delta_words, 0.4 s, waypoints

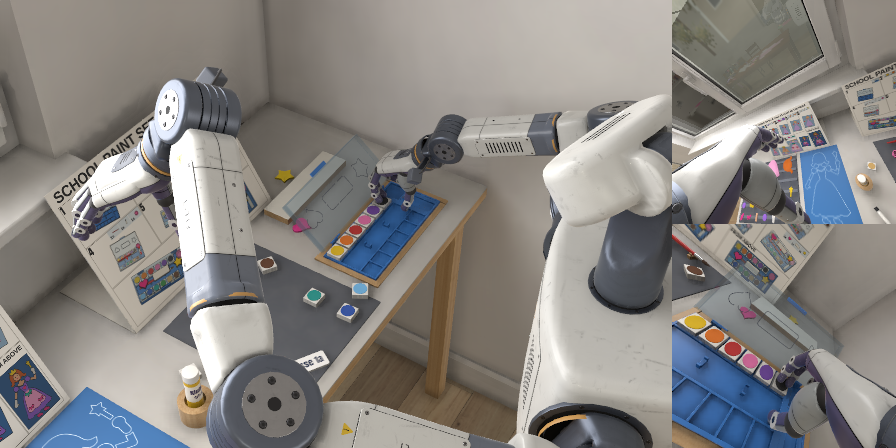R 102 1283 1408, -2 100 1, -85 -2 53, 40, tips 15 18 125, 23 73 125, 6 73 124, -10 40 66, -21 39 59. L -250 791 825, 0 100 0, 98 0 -21, 96, tips 15 12 123, 21 -106 124, 4 -106 125, -13 -107 122, -28 -104 102. Base. Camera 1310, -1 69 72, 100 1 0

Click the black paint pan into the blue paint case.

R right 3 down 9 near 2 tipnear 1 tipright 1 open 4t500500500i501505502m501504502r500500500l499500499 L left 1 down 2 away 3 tipaway 0 B500500500
